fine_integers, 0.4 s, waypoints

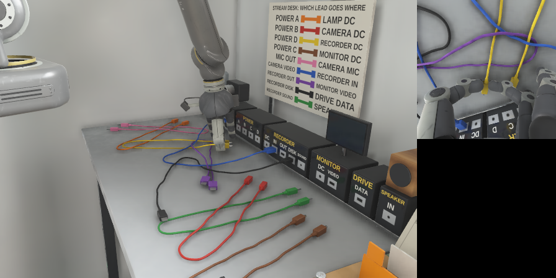R 588 -83 878, 11 -6 -99, 71 70 4, 7, tips 0 -18 157, 30 108 169, 0 13 160, -30 101 175. Base. Camera -112 -824 1267, 62 71 -34, 75 -66 0
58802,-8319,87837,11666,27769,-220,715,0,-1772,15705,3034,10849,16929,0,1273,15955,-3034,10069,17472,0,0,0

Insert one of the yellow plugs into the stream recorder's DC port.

59168,-11367,91304,8595,29452,-567,0,0,-887,15245,3034,9944,17482,0,-316,15076,-3034,10781,16967,1,0,1
